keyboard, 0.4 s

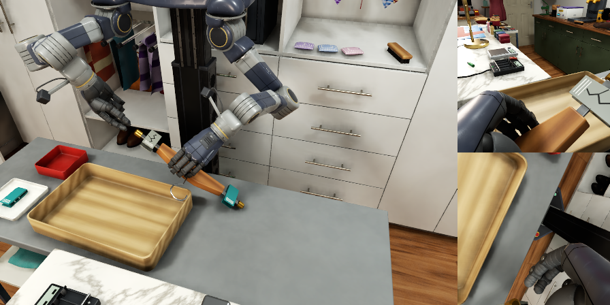R -286 502 786, 79 57 -22, -34 71 62, 29, tips 15 25 124, 23 69 125, 6 69 125, -10 40 66, -22 39 59. L -142 600 737, -60 78 18, 44 14 89, 40, tips 16 -19 124, 21 -74 125, 4 -75 125, -12 -74 121, -28 -70 109. Base. Camera 743, 0 61 79, 100 0 0

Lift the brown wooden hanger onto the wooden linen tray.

R> d24 f18 s9 x10 thumb 1 7 -2 index 0 -2 0 middle 0 -2 -1 ring 0 0 -1 L> x14
